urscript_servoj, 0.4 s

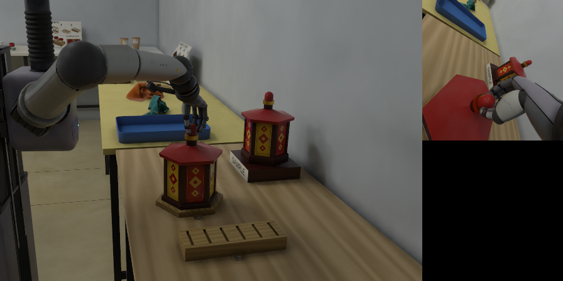R joints 140 50 50 117 -61 -43 -3, 449 -61 226, 0 -1 -100, 57 82 -1, 21, tips 11 20 104, 17 55 105, 3 53 105, -10 48 103. Torso joints 731. Base. Camera 343 -1185 564, 13 94 -31, 99 -13 4
servoj([2.4466, 0.8718, 0.8789, 2.0337, -1.0567, -0.7580, -0.0564])
rq_move(188)
set_thumb([0.011, 0.020, 0.104])
set_index([0.017, 0.055, 0.105])
set_middle([0.003, 0.053, 0.105])
set_ring([-0.010, 0.048, 0.103])
set_torso([0.731])
set_base([0.000, 0.000, 0.0000])

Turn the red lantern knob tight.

servoj([2.7864, 0.4610, 0.6115, 2.1945, -1.4633, -0.7419, 1.4082])
rq_move(236)
set_thumb([0.015, 0.035, 0.100])
set_index([0.017, 0.046, 0.103])
set_middle([0.003, 0.050, 0.104])
